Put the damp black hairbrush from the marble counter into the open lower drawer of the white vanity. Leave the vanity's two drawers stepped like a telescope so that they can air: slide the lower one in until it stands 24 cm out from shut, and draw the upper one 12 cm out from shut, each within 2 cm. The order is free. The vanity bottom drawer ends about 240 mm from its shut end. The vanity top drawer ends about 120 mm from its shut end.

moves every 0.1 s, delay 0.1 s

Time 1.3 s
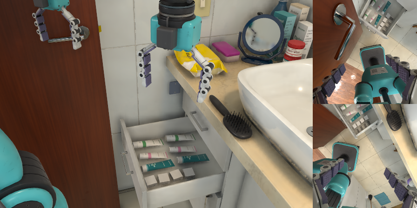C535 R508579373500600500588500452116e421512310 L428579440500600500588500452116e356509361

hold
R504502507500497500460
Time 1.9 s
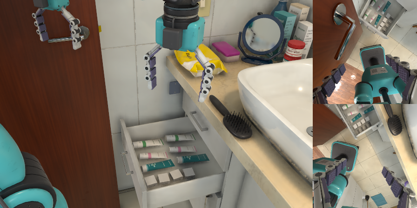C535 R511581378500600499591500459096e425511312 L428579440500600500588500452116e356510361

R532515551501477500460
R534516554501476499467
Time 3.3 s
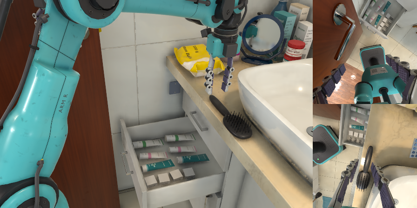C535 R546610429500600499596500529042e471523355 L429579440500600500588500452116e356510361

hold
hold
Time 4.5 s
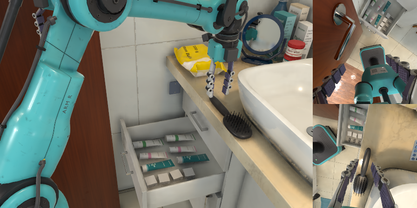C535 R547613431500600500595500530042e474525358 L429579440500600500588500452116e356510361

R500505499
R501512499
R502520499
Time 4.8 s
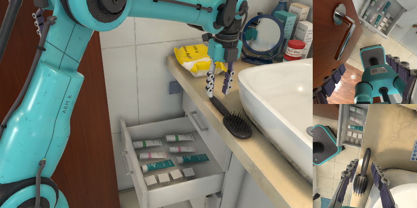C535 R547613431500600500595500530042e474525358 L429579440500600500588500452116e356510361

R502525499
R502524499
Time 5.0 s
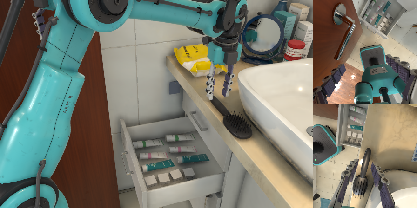C535 R547616431500600500595500530042e474525358 L429579440500600500588500452116e356510361

R501520499500499500500
R501512499
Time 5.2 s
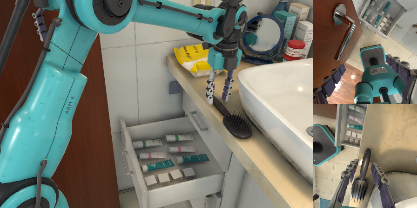C535 R548620431500600500595500530042e475526359 L429579440500600500588500452116e356510361

R500506499
hold
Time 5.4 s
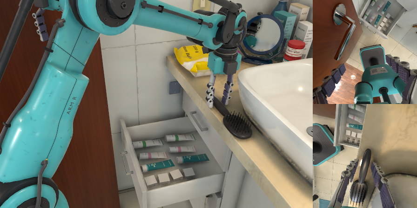C535 R548623431500600500595500530042e476527360 L429579440500600500588500452116e356510361

hold
hold
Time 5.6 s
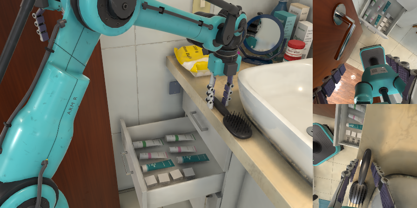C535 R548624431500600500595500531042e477527360 L429579440500600500588500452116e356510361

R499498500500500499460
R499498500500500499460
R499498500500500500460
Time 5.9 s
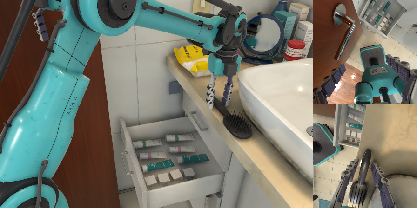C535 R548624431500600500595500531042e477527360 L429579440500600500588500452116e356510361

R499498499500500500462
hold
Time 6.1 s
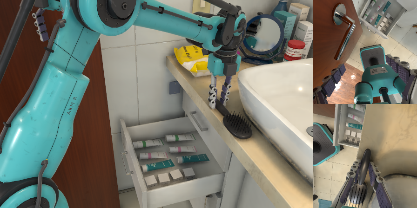C535 R548624431500600500595500531024e476527360 L429579440500600500588500452116e356510361

hold
R499495499
R498488499
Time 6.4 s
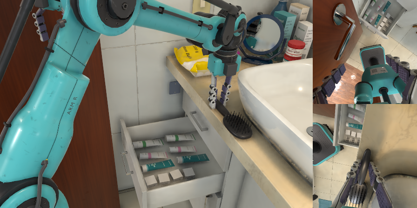C535 R548624431500600500595500531024e476527360 L429579440500600500588500452116e356510361

R496480501
R492473502
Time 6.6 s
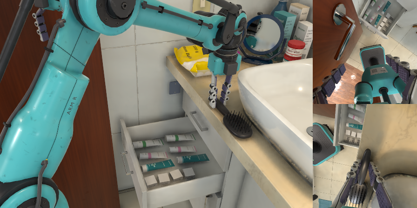C535 R548623430500600500595500531024e476527360 L429579440500600500588500452116e356510361

R489472504
R488475506
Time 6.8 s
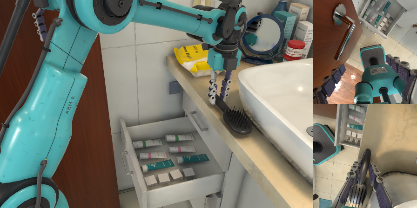C535 R547619431500600500595500531024e475526359 L429579440500600500588500452116e356510361

R490482505
R493489504
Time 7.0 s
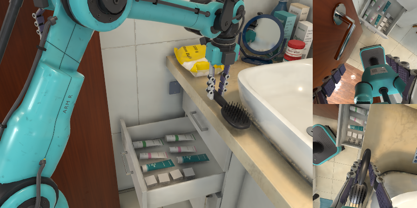C535 R546615432500600500595500531024e474525358 L428579440500600500588500452116e356510361

hold
hold
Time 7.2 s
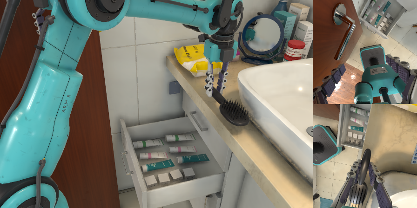C535 R545614433500600500595500531024e473525358 L429579440500600500588500452116e356510361

hold
hold
R491497502 L498496499
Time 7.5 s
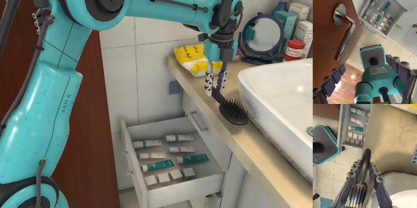C535 R545613433500600500595500531024e473524358 L429579440500600500588500452116e356510361

R481497506 L497494499
R465497512501500500500 L494489498
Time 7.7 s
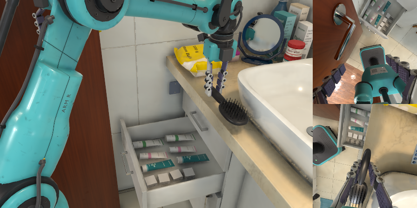C535 R544613433500600500595500531024e472524358 L429579440500600500588500452116e356510361

R453497517 L492485497
R442498521502500501500 L490481497
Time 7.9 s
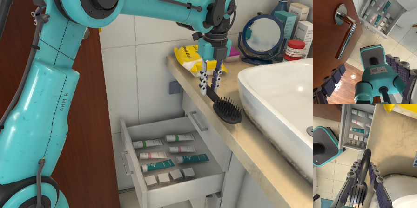C535 R539613435500600501595500531024e471523358 L428578440500600500588500452116e356510360

R436499524502500501500 L489480497
R434504526503501501500 L489479497
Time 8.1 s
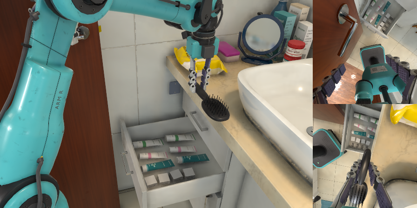C535 R530613438500600501595500530024e467522357 L427575439500600500588500452116e355510360

R434511527503501501500 L490481497
R437522526503501501500 L492483497
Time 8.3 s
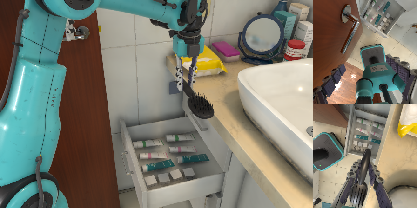C535 R520614443500600503595499530024e463520357 L425572439500600500588500452116e354510359

R442532525503500502500 L494487497
R451543523504500502500 L496492498
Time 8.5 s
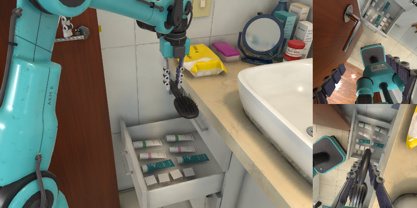C535 R510618447500600504596499529024e460520358 L424570438500600500588500452116e354510358

R460552521504500502500
R471560518504500502500
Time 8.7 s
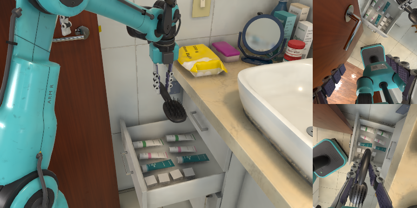C535 R503625451499600506596499530024e459520360 L423569438500600500588500452116e353510357

R480565515504500502500 L499498499
R487568513504501502500
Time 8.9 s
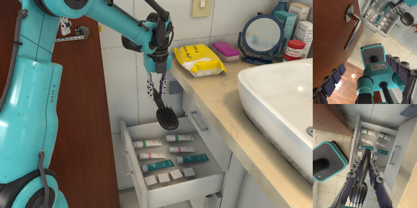C535 R498634454498600509596500529024e459522364 L423568438500600500588500452116e353510357

R492569511504501501500
R495569510503501501500
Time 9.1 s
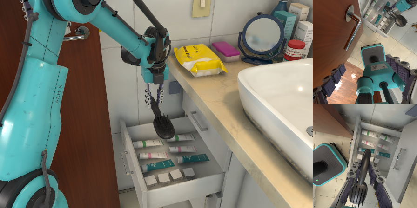C535 R497645456497599511596500529024e461526369 L423568438500600500588500452116e353510357

R496569509503500501500
R497570508503500501500
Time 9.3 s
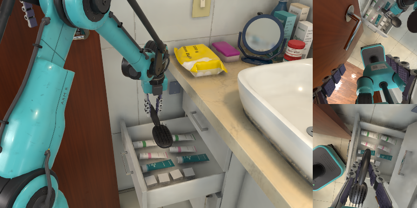C535 R496656458496599513596500528024e463531375 L423568438500600500588500452116e353510357

R497570507503500501500
R498570506
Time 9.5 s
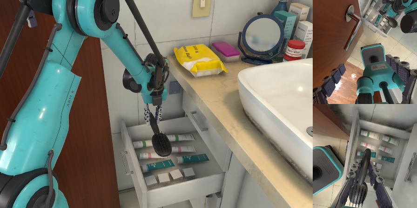C535 R495667459496599515596500529024e466537381 L423568438500600500588500452116e353510357

R498570505502500500500
R498571504
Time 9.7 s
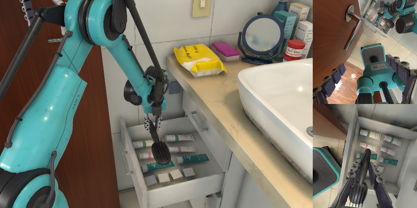C535 R495678460495599516596500528024e468544386 L423568438500600500588500452116e353510357

R498571503501500500500
R499571501
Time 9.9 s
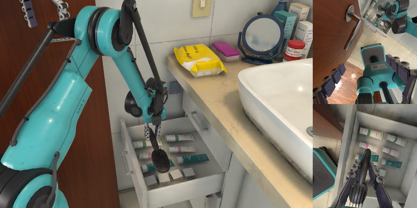C535 R495690461495598517596500529024e470552391 L423568438500600500588500452116e353510357

R499569500
R500564499
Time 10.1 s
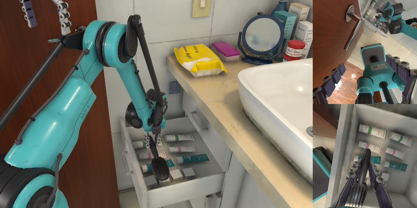C535 R495701461495598518596500528024e472561395 L423568438500600500588500452116e353510357

R500557499
R500544499
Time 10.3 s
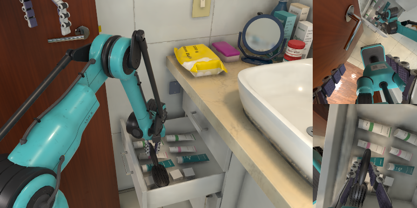C535 R495711461495598518596500528024e474570399 L423568438500600500588500452116e353510357

R500532499
R500519499
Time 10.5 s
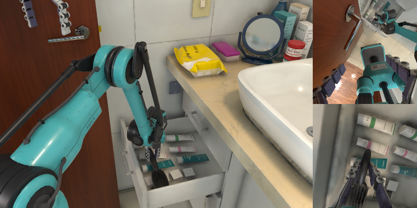C535 R495719461495598518596500528024e475578401 L423568438500600500588500452116e353510357

hold
hold
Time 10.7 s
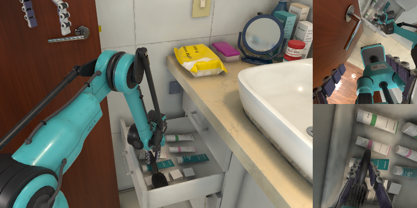C535 R495722461495598517596500528024e475581401 L423568438500600500588500452116e353510357

hold
hold
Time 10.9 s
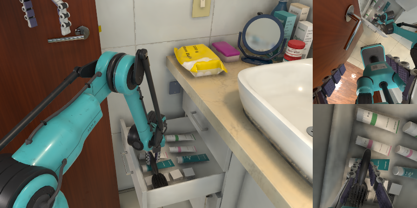C535 R495722461495598517596500528024e475582402 L423568438500600500588500452116e353510357

R499498500
hold
L499498498
L499497498
hold
